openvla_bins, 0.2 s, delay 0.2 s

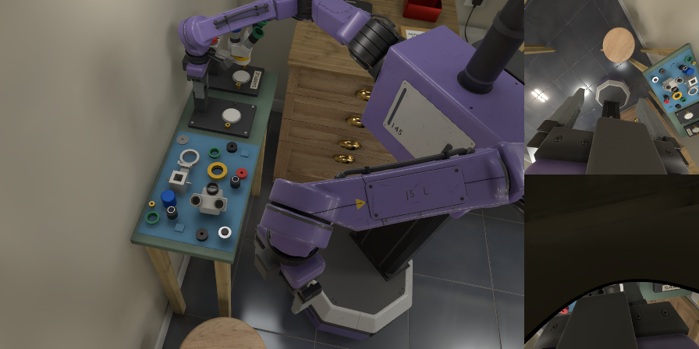R -187 -263 1241, -6 55 83, 19 -81 55, 35. L 31 159 627, -6 55 83, -53 -72 44, 94. Camera 1012, 6 -55 -83

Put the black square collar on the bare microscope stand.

128 129 130 128 128 128 69 128 128 128 128 128 128 255
